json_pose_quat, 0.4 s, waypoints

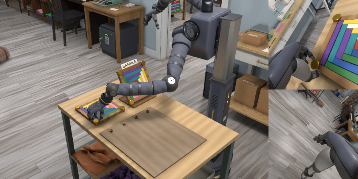R 438 54 341, 0 0 -100, 100 0 0, 96, tips 15 -12 123, 21 106 124, 4 106 125, -13 107 122, -28 104 102. L 254 794 33, 0 0 -100, -71 -71 0, 19, tips 15 -23 124, 15 -71 126, 7 -44 68, -10 -41 60, -22 -40 54. Base. Camera -774 1639 992, 57 -65 -51, -76 -65 -2
{"right": {"position": [0.438, 0.054, 0.341], "rotation": [0.000, 0.707, 0.707, 0.000], "gripper": 0.096, "thumb": [0.015, -0.012, 0.123], "index": [0.021, 0.106, 0.124], "middle": [0.004, 0.106, 0.125], "ring": [-0.013, 0.107, 0.122], "little": [-0.028, 0.104, 0.102]}, "left": {"position": [0.254, 0.794, 0.033], "rotation": [0.001, -0.924, 0.382, -0.001], "gripper": 0.019, "thumb": [0.015, -0.023, 0.124], "index": [0.015, -0.071, 0.126], "middle": [0.007, -0.044, 0.068], "ring": [-0.010, -0.041, 0.060], "little": [-0.022, -0.040, 0.054]}, "base": [0.000, 0.000, 0.000]}

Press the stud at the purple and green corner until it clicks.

{"left": {"position": [0.255, 0.797, 0.048], "gripper": 0.028, "thumb": [0.015, -0.017, 0.124], "index": [0.015, -0.077, 0.126], "middle": [0.006, -0.044, 0.073], "ring": [-0.010, -0.040, 0.064], "little": [-0.022, -0.040, 0.056]}}
